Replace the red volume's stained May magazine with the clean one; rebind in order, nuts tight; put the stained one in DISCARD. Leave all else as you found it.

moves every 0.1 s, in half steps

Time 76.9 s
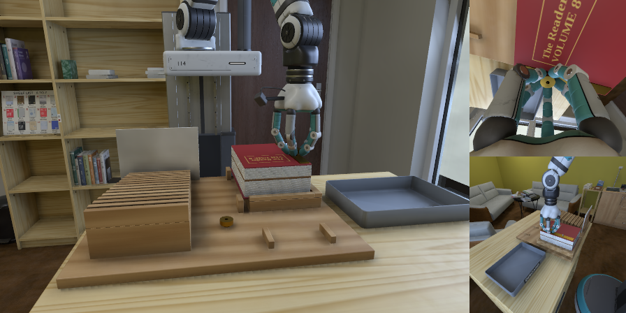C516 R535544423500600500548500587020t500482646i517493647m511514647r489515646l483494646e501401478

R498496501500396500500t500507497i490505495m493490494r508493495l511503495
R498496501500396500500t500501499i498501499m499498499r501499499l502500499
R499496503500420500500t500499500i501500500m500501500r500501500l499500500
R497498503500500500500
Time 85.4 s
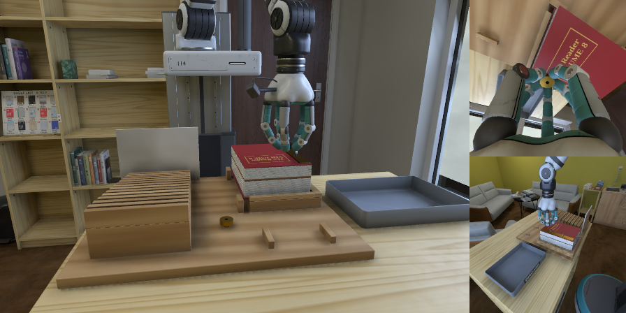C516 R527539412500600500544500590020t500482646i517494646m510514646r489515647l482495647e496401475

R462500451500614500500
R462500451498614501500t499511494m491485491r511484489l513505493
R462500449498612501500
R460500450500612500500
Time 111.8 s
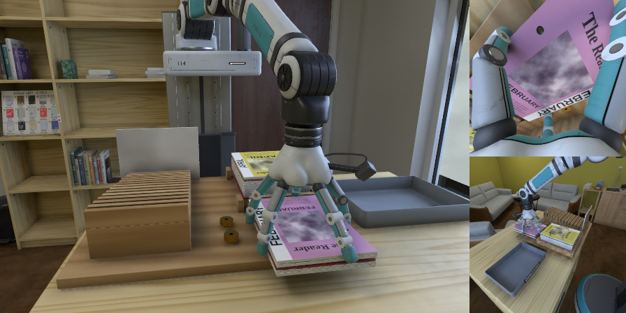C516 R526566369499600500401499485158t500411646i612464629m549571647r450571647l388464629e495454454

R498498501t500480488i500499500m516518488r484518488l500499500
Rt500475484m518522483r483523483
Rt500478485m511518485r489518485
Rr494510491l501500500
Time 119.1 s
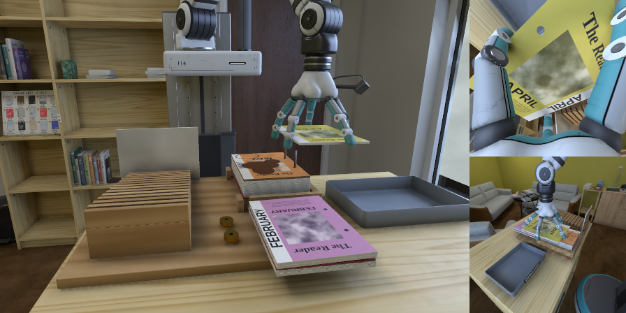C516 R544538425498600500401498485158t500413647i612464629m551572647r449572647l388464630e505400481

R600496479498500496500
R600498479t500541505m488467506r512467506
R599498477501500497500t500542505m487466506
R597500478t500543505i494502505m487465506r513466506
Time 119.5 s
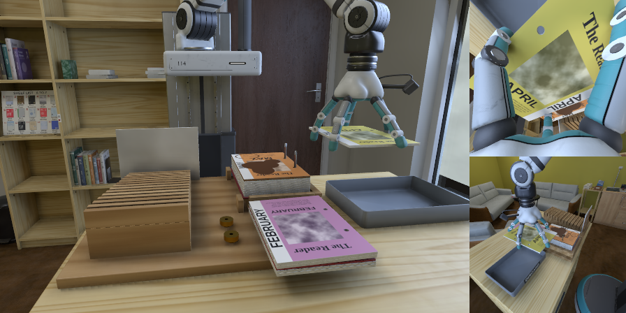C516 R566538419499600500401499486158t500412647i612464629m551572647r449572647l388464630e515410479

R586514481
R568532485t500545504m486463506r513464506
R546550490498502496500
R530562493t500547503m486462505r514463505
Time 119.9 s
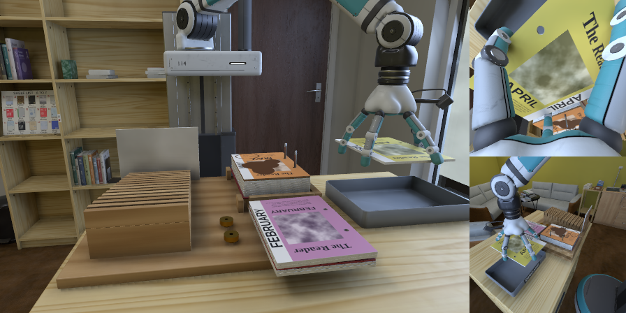C516 R583547415499600500401500487158t500413647i612464629m550571647r450571647l388464630e523426477

R520566495499500498500t500548503m486461505r514462505
R516566497t500549503m486460505r514461505
R514560498t500551503m486460505r514461505
R513548499t500552503m485459505r514460505
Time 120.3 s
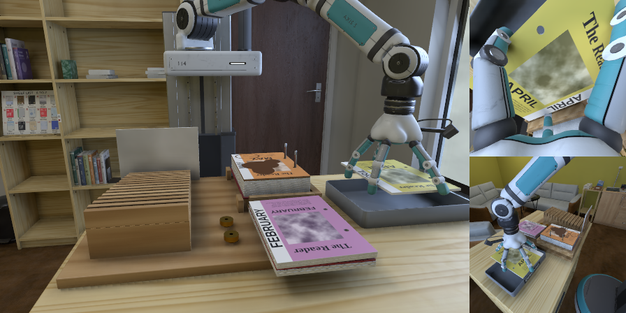C516 R587560414499600501401499486158t500412647i612464629m550571647r450571647l388464630e527441475

R506526499
Rt500554502m485457504r515459504
hold
R497496503
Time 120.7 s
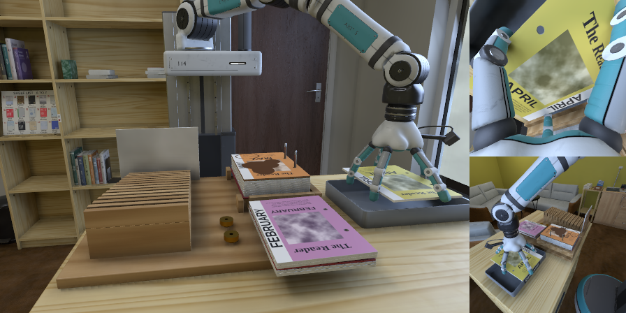C516 R588563414500600500401500486157t500412647i612464629m550571647r450570647l388464630e527444475

Rm486458504r513459504
hold
hold
R496472502m487457504r512459504
R496446502
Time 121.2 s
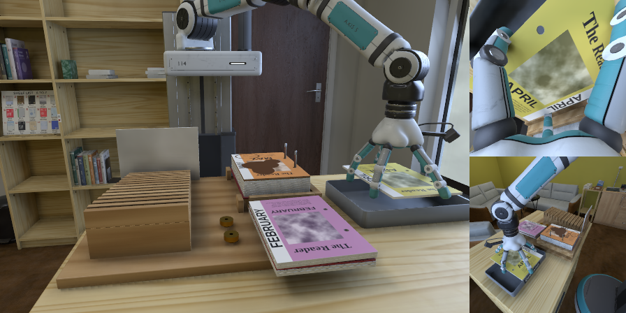C516 R588560414500600500401500486158t500412647i612464629m550571647r450570647l388464630e527443475

R498426501t500555502m488457504r511459504
R495420502
R483420506
R463430510m489457504r510459504
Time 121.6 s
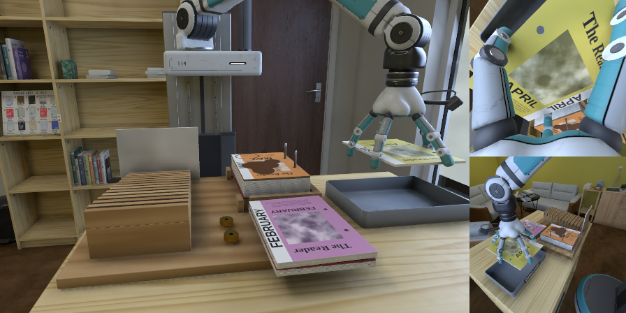C516 R586544415500600500401500486158t500412647i612464629m550571647r450570647l388464630e525430477

R433454517
R410478524
R400494526
R397496525m490457504r509459504
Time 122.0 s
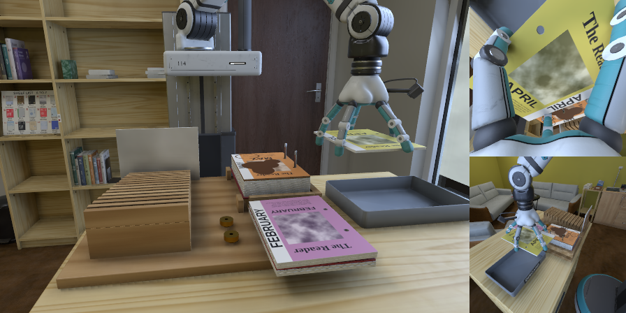C516 R569540419500600500401500486158t500412647i612464629m550571647r450570647l388464630e516413479

R398498527
R400498526500498500500
R400496526m491457504r508459504
R400496526
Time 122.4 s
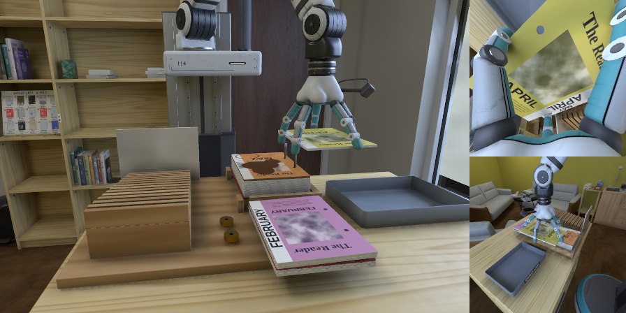C516 R545540424501600500401501485158t500412647i612464629m550571647r450570647l388464630e506402480

R400498526
R400498526t500556502m492457504r508460504
R402500525
R407506523
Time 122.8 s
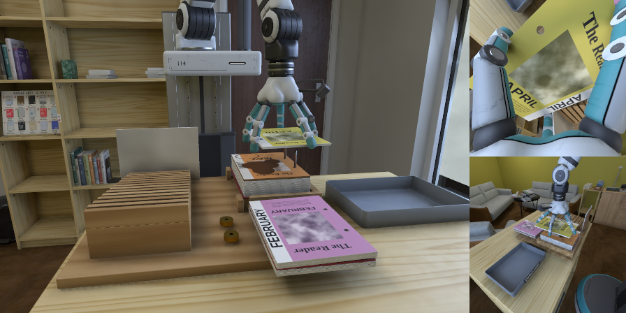C516 R523540430501600500401501485158t500412647i612464629m550571647r449570647l388464630e496394481

R435520516
R467532510m493457504r507460504
R489524505
hold
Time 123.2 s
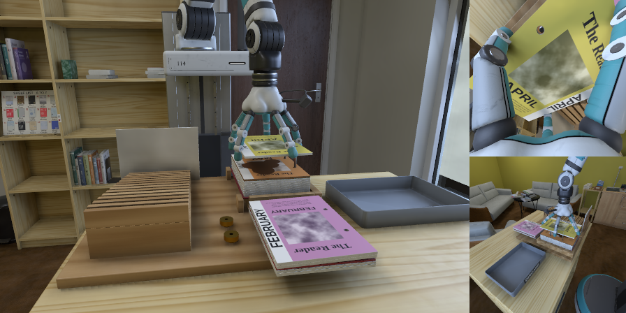C516 R517546431500600500401500485158t500412647i612464629m551571647r449570647l388464630e493395479

Rm494457504r506460504
hold
hold
hold
R498500501
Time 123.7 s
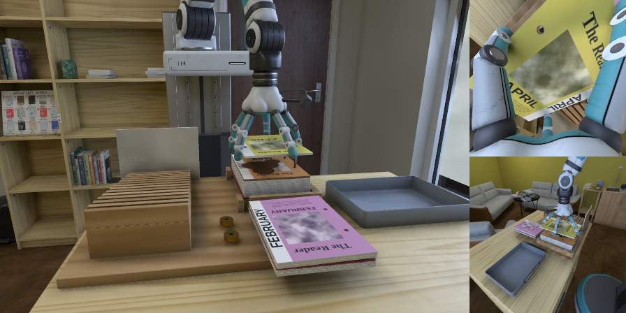C516 R517546431500600500401500485158t500412647i612464629m551571647r449570647l388464630e493395479

R496504502501500502500m495457504r505460504
R496506502
R498506501
R498504501
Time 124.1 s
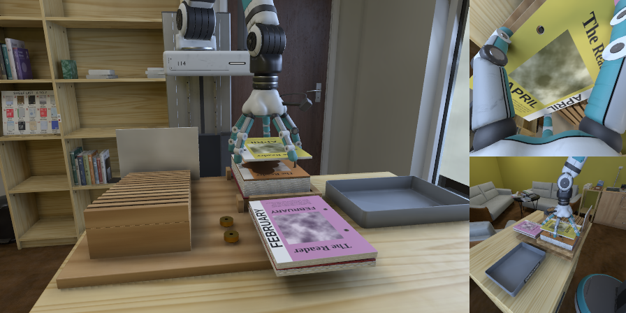C516 R517547431499600501401499485158t500412647i612464629m551571647r449570647l388464630e494397478

R498504501t500557502r504460504
R499506503
R499508503
R496508502
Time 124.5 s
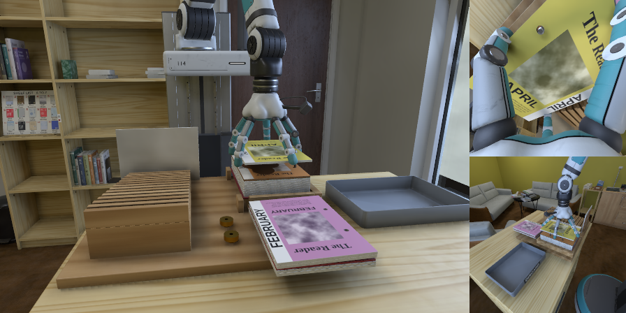C516 R517549431499600501401499485158t500412647i612464629m551571647r449570647l388464630e494398477

R496508502
R498508501m496458504r503460504
R499508503
R499508503
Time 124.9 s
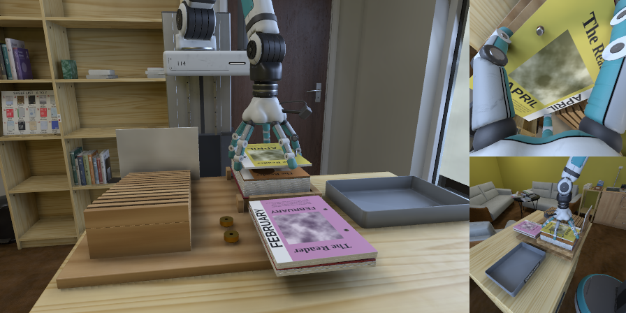C516 R517552431499600501401499485158t500412647i612464629m551571647r449571647l388464630e495400476

R498508501
R498508501
R496508502
R497510503
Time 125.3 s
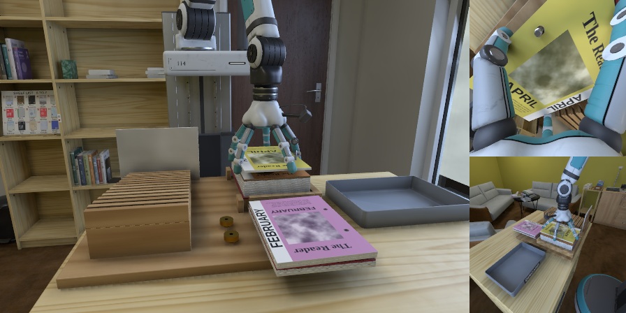C516 R516553431499600500401499485158t500412647i612464629m551571647r449571647l388464630e495401475

R499510503m497457504r502460504
R499510503
R499512503
R499510503
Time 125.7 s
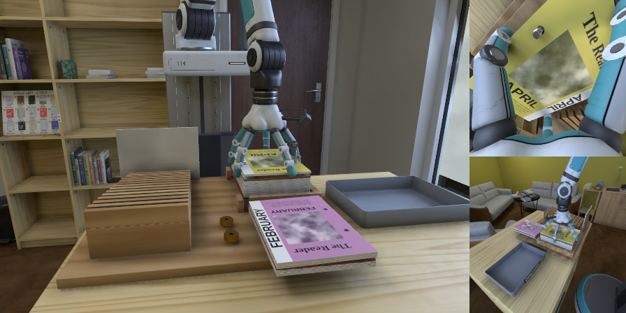C516 R516556431499600500401499485158t500412647i612464629m552571647r448571647l388464630e496403473

R499506503
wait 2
Rt500548504m496466505r503469505l506502505
Rt500528505i496501504m498478504r501481504l504501503
Rt500500499i498500502m509503497r491505496l502500501
Rt500480488i499500500m516519485r486517488l500499499
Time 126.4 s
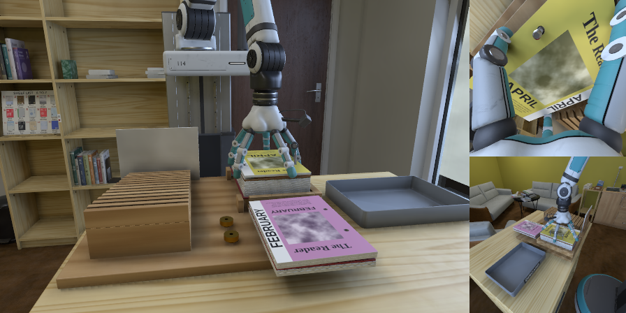C516 R517556431499600501401499485158t500412647i613464629m552572646r448572646l388464630e496403473

Rt500473483i499500500m516521484r483522483l499499499
Rt500477485i500500499m511519485r489519485
hold
Rt500495495
